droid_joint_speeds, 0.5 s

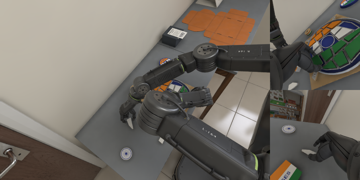R joints 74 -3 -97 50 103 -38 -3, 551 169 41, -27 21 -94, 62 79 0, 18, tips 13 18 104, 13 60 105, 5 37 63, -8 34 56, -18 33 50. L joints 95 2 -127 116 47 -79 135, 399 -28 36, 0 0 -100, -99 -12 0, 22, tips 12 -16 104, 12 -63 105, 5 -36 60, -8 -34 53, -18 -33 48. Torso joints 676. Base. Camera 301 350 757, 39 -40 -83, -81 -58 -9

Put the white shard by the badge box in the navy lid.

[-0.16, -0.08, 0.08, -0.22, 0.04, 0.00, -0.25, 0.82, 0.000, 0.007, 0.000, 0.000, -0.002, 0.000, 0.000, 0.000, 0.000, 0.000, 0.000, 0.000, 0.000, 0.000, 0.000, -0.02, 0.00, -0.01, -0.02, -0.02, 0.01, 0.00, 0.77, 0.000, 0.000, 0.000, 0.000, 0.000, 0.000, 0.000, 0.000, 0.000, 0.000, 0.000, 0.000, 0.000, 0.000, 0.000, 0.000, 0.000, 0.000, 0.000]
